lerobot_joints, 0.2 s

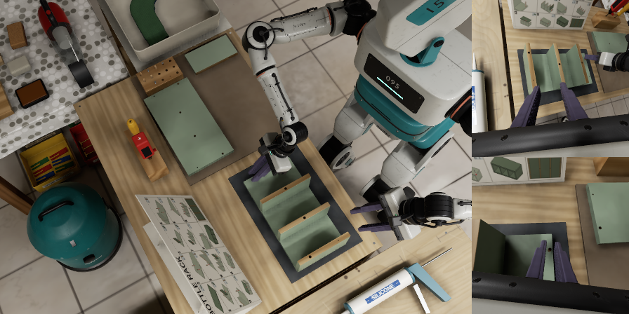R joints 98 26 -114 103 62 -75 -73, 549 -147 53, 46 -19 -86, -38 -92 0, 17. L joints 122 69 -108 116 111 -62 -145, 468 204 243, 33 -47 -82, -25 -88 40, 43. Torso joints 329. Base. Camera 937 314 1628, -22 -32 -92, -75 66 -5
{"right_j1.pos": 98.1, "right_j2.pos": 26.3, "right_j3.pos": -114.1, "right_j4.pos": 102.8, "right_j5.pos": 61.7, "right_j6.pos": -74.7, "right_j7.pos": -73.1, "right_grip.pos": 13, "left_j1.pos": 122.0, "left_j2.pos": 69.4, "left_j3.pos": -107.6, "left_j4.pos": 115.9, "left_j5.pos": 111.3, "left_j6.pos": -62.1, "left_j7.pos": -145.5, "left_grip.pos": 33, "t1.pos": 329.3, "forward.pos": 0.0, "left.pos": 0.0, "turn_left.pos": 0.0}

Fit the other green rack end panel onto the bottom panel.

{"right_j1.pos": 100.5, "right_j2.pos": 29.9, "right_j3.pos": -113.6, "right_j4.pos": 106.2, "right_j5.pos": 63.3, "right_j6.pos": -77.7, "right_j7.pos": -66.5, "right_grip.pos": 13, "left_j1.pos": 122.0, "left_j2.pos": 69.3, "left_j3.pos": -107.6, "left_j4.pos": 115.9, "left_j5.pos": 111.2, "left_j6.pos": -62.1, "left_j7.pos": -145.3, "left_grip.pos": 33, "t1.pos": 329.9, "forward.pos": 0.0, "left.pos": 0.0, "turn_left.pos": 0.0}
